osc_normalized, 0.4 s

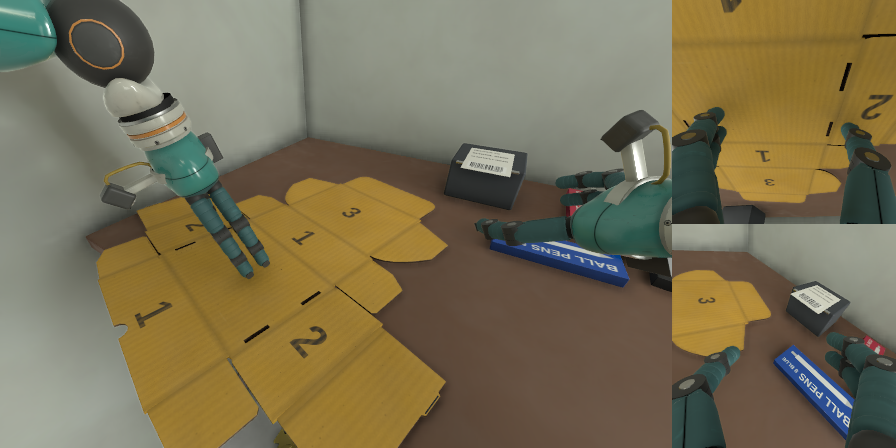R 536 -142 872, 84 30 -45, 45 -84 28, 96, tips 0 -59 146, 12 54 147, -12 55 147. L 473 236 814, 18 -18 -97, 62 79 -3, 126, tips 0 74 146, 12 -73 147, -12 -74 147. Base. Head 13 34. Camera 194 20 1049, 81 19 -56, 23 -97 0

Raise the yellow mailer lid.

[0.090, 0.104, -0.024, -0.381, 0.048, 0.412, -0.06, 0.000, 0.058, 0.000, 0.000, -0.093, -0.082, 0.000, -0.093, -0.079, 0.112, -0.219, -0.045, 0.240, 0.261, 0.080, -1.00, 0.000, 0.007, -0.004, 0.000, -0.007, -0.005, 0.000, 0.000, 0.000, 0.000, 0.000, 0.000, 0.000, 0.000]
